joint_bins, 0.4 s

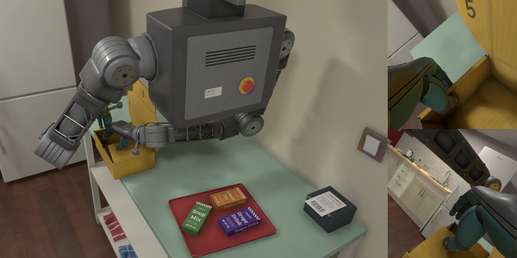R joints 10 5 -84 99 -55 -60 72, 309 210 131, 51 26 -82, 72 39 57, 46, tips 12 19 124, 21 80 126, 4 80 125, -13 80 122. L joints 14 34 -38 99 27 -60 26, 499 170 51, -14 -6 -99, -96 24 12, 3, tips 16 -39 123, 18 -59 124, 6 -56 124, -12 -54 121. Torso joints 615. Base. Camera -738 481 865, 73 -43 -53, -48 -87 5

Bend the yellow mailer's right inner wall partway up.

110 128 113 151 112 99 115 125 131 126 129 128 127 128 128 128 128 128 128 128 128 128 128 128 128 128 128 0 128 128 128 128 128 128 128 128 128 128 128 128 128 128 128 128
